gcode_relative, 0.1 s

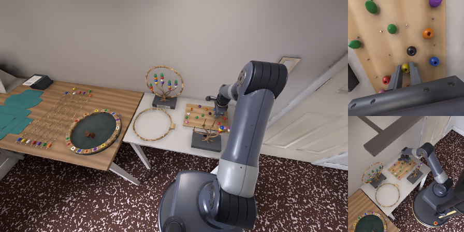R 564 -13 27, -1 0 -100, 100 9 -1, 19. Base. Camera 14 168 714, 58 12 -81, 20 -98 0

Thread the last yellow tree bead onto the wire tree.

G91 G1 X-0.5 Y0.4 Z10.0 A0.0 B0.0 C0.0 S9.1
